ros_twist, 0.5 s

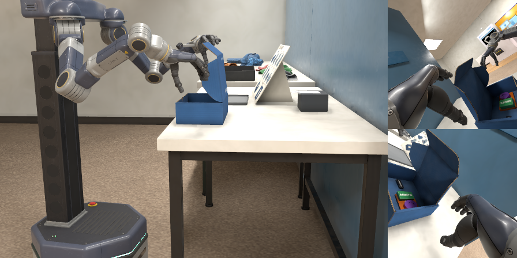R 587 -331 942, 28 26 -92, 67 64 38, 72, tips 15 4 125, 21 91 125, 4 92 125, -12 89 121, -27 90 109. L 557 105 1018, 38 -69 -61, -26 56 -79, 96, tips 15 12 123, 21 -102 126, 4 -106 126, -12 -107 122, -28 -103 103. Base. Camera 925 -1693 1090, -23 95 -21, 97 23 -1

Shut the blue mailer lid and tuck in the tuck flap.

right_twist: {linear: {x: 0.084, y: 0.051, z: 0.018}, angular: {x: 0.09, y: -0.09, z: 0.04}}
right_gripper: {position: 0.054}
right_thumb: {thumb_x: 0.000, thumb_y: 0.016, thumb_z: 0.000}
right_index: {index_x: 0.000, index_y: -0.014, index_z: 0.000}
right_middle: {middle_x: 0.000, middle_y: -0.015, middle_z: 0.000}
right_ring: {ring_x: 0.000, ring_y: -0.014, ring_z: 0.000}
right_little: {little_x: 0.000, little_y: -0.016, little_z: 0.001}
left_twist: {linear: {x: 0.092, y: -0.081, z: 0.019}, angular: {x: -0.27, y: -0.30, z: -0.33}}
left_gripper: {position: 0.096}
left_thumb: {thumb_x: 0.000, thumb_y: 0.000, thumb_z: 0.000}
left_index: {index_x: 0.000, index_y: 0.000, index_z: 0.000}
left_middle: {middle_x: 0.000, middle_y: 0.000, middle_z: 0.000}
left_ring: {ring_x: 0.000, ring_y: 0.000, ring_z: 0.000}
left_little: {little_x: 0.000, little_y: 0.000, little_z: 0.000}
cmd_vel: {linear: {x: 0.000, y: 0.000}, angular: {z: 0.000}}
